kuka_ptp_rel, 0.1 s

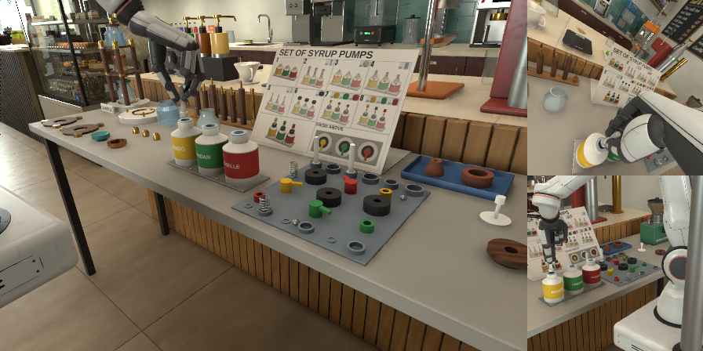R joints -22 6 116 -60 55 75, 589 101 180, 0 0 -100, 78 -62 0, 1, tips 21 54 176, 34 75 178, 9 77 178, -14 61 80, -31 59 72. Torso joints 472. Base. Camera 19 -576 338, 73 55 -41, 59 -81 -4

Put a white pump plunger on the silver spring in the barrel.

PTP_REL {A1 0.21, A2 -0.05, A3 0.34, A4 0.16, A5 -0.78, A6 0.49}
GRIP(0.0)
